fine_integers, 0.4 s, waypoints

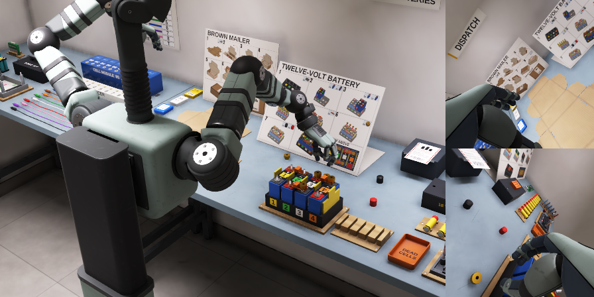R 560 -227 128, 0 -1 -100, -1 -100 1, 30, tips 12 18 104, 20 61 105, 5 61 106, -8 34 55. L 435 360 400, 0 0 -100, -100 0 0, 81, tips 13 10 103, 18 -89 104, 3 -89 105, -11 -90 102. Base. Camera -822 -1018 1087, 66 57 -50, 63 -78 -6
56042,-22730,12754,31363,-208,-47,3006,1234,1791,10436,1975,6062,10503,538,6051,10555,-810,3366,5520,43487,35986,40031,22198,-22198,-11,8060,1262,1030,10331,1773,-8901,10426,338,-8950,10526,-1054,-9013,10209,0,0,0

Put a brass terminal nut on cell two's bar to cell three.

56733,-22774,4892,31419,-93,82,3033,1202,1760,10439,1982,6138,10497,538,6044,10558,-813,3365,5530,43396,35997,40051,22196,-22196,1,8060,1262,1030,10331,1773,-8901,10426,338,-8950,10526,-1054,-9013,10209,2,-4,2
